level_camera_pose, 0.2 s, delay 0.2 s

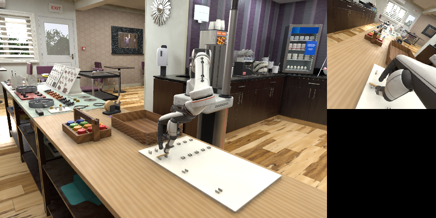R 15 406 895, -16 98 -6, -57 -4 82, 6, tips 21 47 176, 22 86 178, 9 62 105, -14 57 94, -30 55 84. Base. Camera 1248, 1 25 97, 100 -3 0
R504601474484598494443496582006t500500500i500500500m500500500r500500500l500500500 B500500500

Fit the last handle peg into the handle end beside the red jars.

R503603474484598494443496582005t500501500
